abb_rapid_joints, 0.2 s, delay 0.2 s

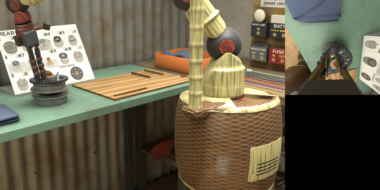R joints -54 37 16 59 -12 75 -30, 490 543 972, 9 -22 -97, 100 -2 10, 21. Torso joints 152. Base. Camera -975 1071 1306, 79 -55 -27, -57 -82 -1
MoveAbsJ [-54.2,37.1,15.9,59.1,-12.2,75.4,-30.3], vmax, fine, tool0;
g_MoveTo 20.9;
Set_torso [152.1];
Set_base [0.0,0.0,0.0];

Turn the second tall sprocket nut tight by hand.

MoveAbsJ [-54.2,37.9,14.8,59.7,-11.9,75.3,-85.4], vmax, fine, tool0;
